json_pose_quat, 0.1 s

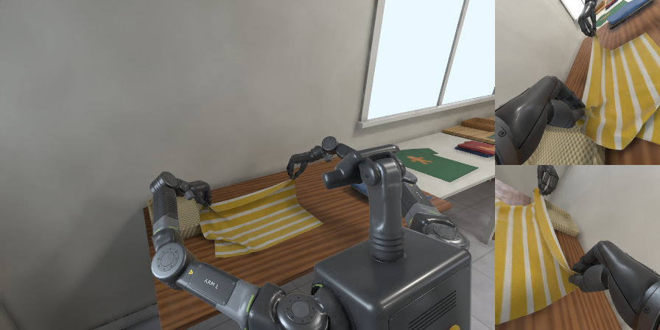R 710 -202 152, 19 29 -94, 51 78 35, 0, tips 17 37 125, 21 51 126, 4 49 126, -13 47 121, -28 49 109. L 697 221 146, 12 -28 -95, -38 87 -31, 0, tips 15 -40 123, 21 -51 126, 4 -50 125, -12 -47 122, -28 -49 109. Base. Camera -160 429 701, 83 -38 -41, -44 -90 -5
{"right": {"position": [0.710, -0.202, 0.152], "rotation": [0.051, 0.282, 0.943, 0.168], "gripper": 0.000, "thumb": [0.017, 0.037, 0.125], "index": [0.021, 0.051, 0.126], "middle": [0.004, 0.049, 0.126], "ring": [-0.013, 0.047, 0.121], "little": [-0.028, 0.049, 0.109]}, "left": {"position": [0.697, 0.221, 0.146], "rotation": [0.032, -0.203, 0.967, -0.152], "gripper": 0.000, "thumb": [0.015, -0.040, 0.123], "index": [0.021, -0.051, 0.126], "middle": [0.004, -0.050, 0.125], "ring": [-0.012, -0.047, 0.122], "little": [-0.028, -0.049, 0.109]}, "base": [0.000, 0.000, 0.000]}

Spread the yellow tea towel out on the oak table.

{"right": {"position": [0.709, -0.202, 0.154], "thumb": [0.022, 0.083, 0.097], "index": [0.018, 0.025, 0.112], "middle": [0.005, 0.035, 0.118]}, "left": {"position": [0.696, 0.220, 0.148], "thumb": [0.021, -0.080, 0.100], "index": [0.018, -0.025, 0.112], "middle": [0.005, -0.037, 0.118], "ring": [-0.012, -0.048, 0.122]}}
